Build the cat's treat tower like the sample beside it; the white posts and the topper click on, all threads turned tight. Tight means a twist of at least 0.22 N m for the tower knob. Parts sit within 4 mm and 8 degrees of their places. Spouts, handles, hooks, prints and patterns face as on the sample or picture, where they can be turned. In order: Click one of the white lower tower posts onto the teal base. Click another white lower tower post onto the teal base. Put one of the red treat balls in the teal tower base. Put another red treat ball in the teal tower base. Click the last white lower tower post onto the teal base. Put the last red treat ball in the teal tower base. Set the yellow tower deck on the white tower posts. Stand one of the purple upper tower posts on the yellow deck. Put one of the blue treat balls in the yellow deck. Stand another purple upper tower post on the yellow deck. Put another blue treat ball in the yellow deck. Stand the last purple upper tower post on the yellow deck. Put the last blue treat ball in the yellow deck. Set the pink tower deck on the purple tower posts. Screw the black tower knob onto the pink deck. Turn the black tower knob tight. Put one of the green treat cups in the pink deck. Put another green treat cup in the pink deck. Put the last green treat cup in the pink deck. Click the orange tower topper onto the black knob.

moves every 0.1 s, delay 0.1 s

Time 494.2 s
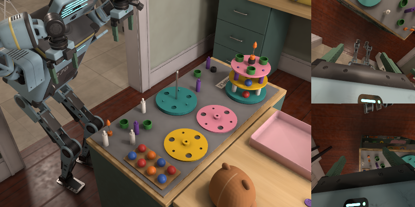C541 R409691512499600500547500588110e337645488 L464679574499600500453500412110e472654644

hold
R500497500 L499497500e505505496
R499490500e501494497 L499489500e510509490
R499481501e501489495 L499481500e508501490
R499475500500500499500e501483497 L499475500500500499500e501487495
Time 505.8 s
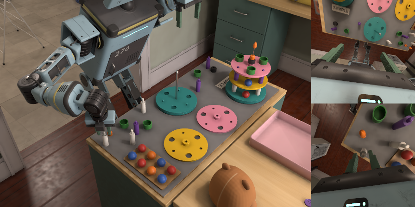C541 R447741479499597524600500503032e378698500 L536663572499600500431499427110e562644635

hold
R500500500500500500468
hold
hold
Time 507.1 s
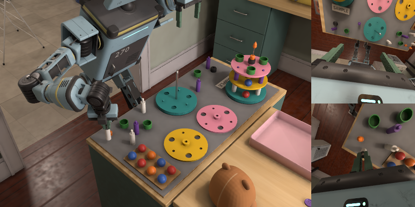C541 R451734484500597524600500501008e381696498 L535663572499600500431499427110e562644634

R533484535501504500500
R534487536500504500500
R534488536500504500500e530498492
R534490536501503500500
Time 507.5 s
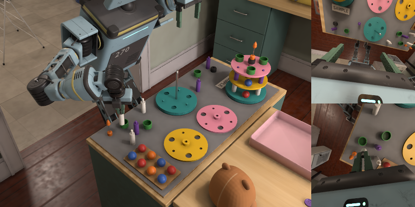C541 R465726499501597524600500494008e391697495 L536663572499600500431500427110e562644634

R535491536501504500500
R535494536500504500500
R534495536500504499500
R534497537500504499500
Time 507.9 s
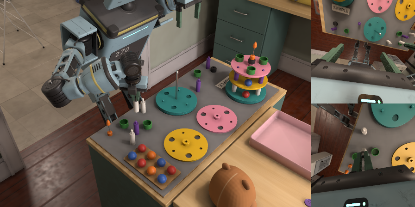C541 R480722514502597524599501489008e407696492 L536663572499600500431500427110e562644634

R535498537500504500500e541497501
R535501537500504500500e541497503
R534504536501504500500e541500506
R532510534501503500500e538504508
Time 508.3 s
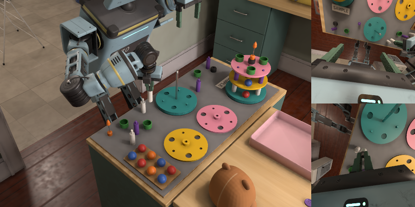C541 R495722530504597523599500483008e425696492 L536663572499600500431500427110e562644634

R530515531500503499500
R520520522500503499500
R511520512
R504512504500501500500
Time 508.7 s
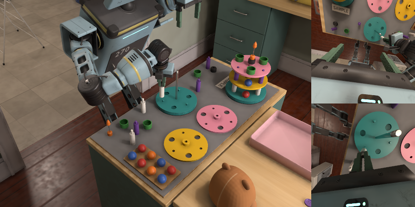C541 R507728543505597523598500478008e439698496 L536663572499600500431499427110e562644634

R501504500500501500500
hold
hold
R500503500
